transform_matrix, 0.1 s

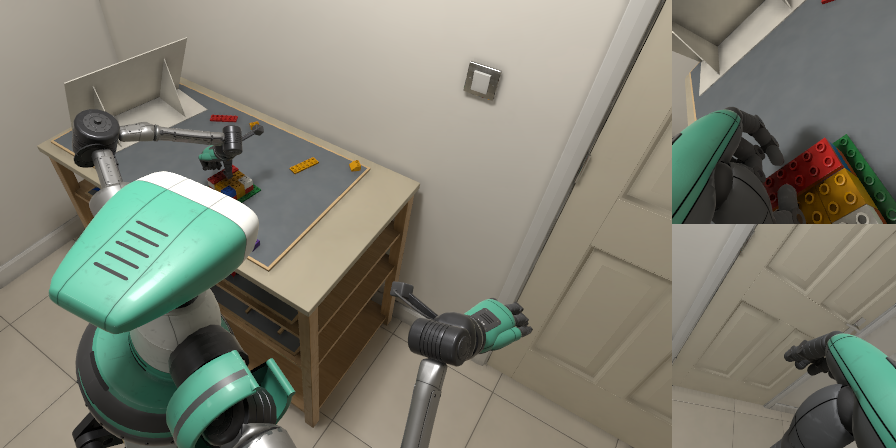R 469 -356 330, 27 0 -96, 96 1 27, 96, tips 15 -12 123, 21 106 124, 4 106 125, -13 107 122, -28 104 102. L 398 567 63, -1 3 -100, 18 -98 -3, 11, tips 18 -29 105, 18 -65 107, 7 -45 63, -11 -43 56, -22 -42 51. Base. Camera 0 -565 1071, 41 55 -73, 82 -58 2
right matrix: -0.013 0.962 0.273 0.469 1.000 0.013 0.001 -0.356 -0.003 0.273 -0.962 0.330; gripper: 0.096; thumb: 0.015 -0.012 0.123; index: 0.021 0.106 0.124; middle: 0.004 0.106 0.125; ring: -0.013 0.107 0.122; little: -0.028 0.104 0.102
left matrix: 0.983 0.181 -0.012 0.398 0.181 -0.983 0.029 0.567 -0.007 -0.031 -1.000 0.063; gripper: 0.011; thumb: 0.018 -0.029 0.105; index: 0.018 -0.065 0.107; middle: 0.007 -0.045 0.063; ring: -0.011 -0.043 0.056; little: -0.022 -0.042 0.051
base: 0.000 0.000 0.000

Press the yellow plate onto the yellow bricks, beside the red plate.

right matrix: -0.013 0.962 0.272 0.469 1.000 0.013 0.001 -0.356 -0.003 0.272 -0.962 0.330
left matrix: 0.983 0.180 -0.014 0.405 0.181 -0.983 0.029 0.566 -0.008 -0.031 -0.999 0.084; gripper: 0.012; thumb: 0.018 -0.028 0.106; index: 0.018 -0.066 0.108; middle: 0.007 -0.044 0.069; ring: -0.011 -0.042 0.059; little: -0.022 -0.040 0.054
